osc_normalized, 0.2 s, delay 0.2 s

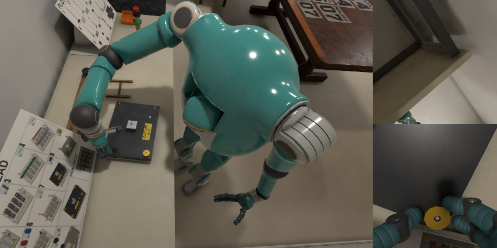R 443 -131 823, -1 0 -100, 18 98 0, 25, tips 0 -22 144, 12 16 145, -12 25 147. L 102 323 610, 97 -19 14, 7 81 58, 126, tips 0 75 145, 12 -74 147, -12 -74 147. Base. Camera 398 233 1544, -35 -36 -86, -84 53 12

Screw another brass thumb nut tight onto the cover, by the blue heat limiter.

[0.000, 0.000, 0.000, 0.000, 0.000, 0.000, 0.45, 0.000, -0.008, 0.005, 0.000, -0.022, 0.004, 0.000, -0.006, 0.000, 0.000, 0.000, 0.000, 0.000, 0.000, 0.000, -1.00, 0.000, 0.000, 0.000, 0.000, 0.000, 0.000, 0.000, 0.000, 0.000, 0.000, 0.000, 0.000]
